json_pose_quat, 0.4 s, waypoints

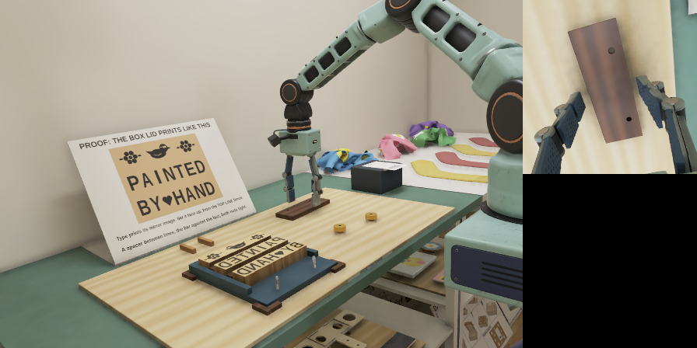R 604 -133 47, 0 0 -100, 100 5 0, 72. Base. Camera -134 728 379, 70 -68 -22, -71 -70 -8
{"arm": {"position": [0.604, -0.133, 0.047], "rotation": [0.001, -0.689, -0.725, -0.001], "gripper": 0.072}, "base": [0.000, 0.000, 0.000]}

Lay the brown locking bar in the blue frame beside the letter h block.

{"arm": {"position": [0.604, -0.133, 0.035], "rotation": [0.000, -0.692, -0.722, -0.002], "gripper": 0.050}}
